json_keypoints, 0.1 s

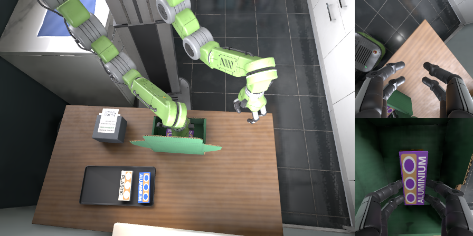R 477 170 885, 1 8 -100, -99 13 0, 42, tips 19 -28 146, 18 30 146, -18 29 146, -18 -28 146. L 426 431 970, 12 8 -99, 81 56 14, 38, tips 18 27 147, 18 -27 147, -18 -27 147, -18 27 147. Base. Camera 705 198 1717, -35 -6 -94, 5 100 -8
{"right": {"points": [475.5, 160.2, 1004.9, 507.2, 165.6, 885.3, 446.0, 173.8, 885.4], "thumb": [18.7, -27.9, 146.4], "index": [18.4, 29.8, 146.1], "middle": [-18.4, 29.3, 146.3], "ring": [-18.4, -28.3, 146.4]}, "left": {"points": [412.0, 420.7, 1088.3, 449.5, 447.0, 973.7, 402.3, 414.2, 965.4], "thumb": [18.4, 27.2, 146.7], "index": [18.4, -26.9, 146.5], "middle": [-18.4, -26.9, 146.5], "ring": [-18.4, 26.7, 146.5]}, "base": [0.0, 0.0, 0.000]}

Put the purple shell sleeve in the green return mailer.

{"right": {"points": [475.5, 160.2, 996.0, 500.5, 166.9, 876.5, 453.6, 173.2, 876.4], "thumb": [18.7, -15.2, 143.1], "index": [18.4, 11.7, 141.2], "middle": [-18.4, 9.4, 141.2], "ring": [-18.4, -9.4, 140.5]}, "left": {"points": [412.4, 421.4, 1087.8, 450.0, 447.8, 973.1, 402.6, 414.8, 964.8], "thumb": [18.4, 26.9, 146.1], "index": [18.4, -27.2, 146.6], "middle": [-18.4, -27.2, 146.6], "ring": [-18.4, 27.0, 146.6]}, "base": [-0.1, 0.2, 0.000]}
